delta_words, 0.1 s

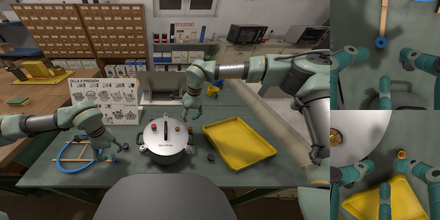R 123 414 398, 0 100 0, 66 0 75, 35, tips 0 -25 146, 22 13 147, -22 13 147. L -252 487 248, 0 100 0, -59 0 81, 50, tips 0 32 146, 29 -16 146, -29 -17 146. Base. Head 0 42. Camera 576, 0 68 74, 100 0 0

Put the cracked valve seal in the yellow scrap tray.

R left 42 up 28 near 41 ccw 8 open 1t500499500i499500500m500501500 L left 6 up 1 near 9 cw 6 open 1t500500500i500500500m500500500 B500500500 E500500
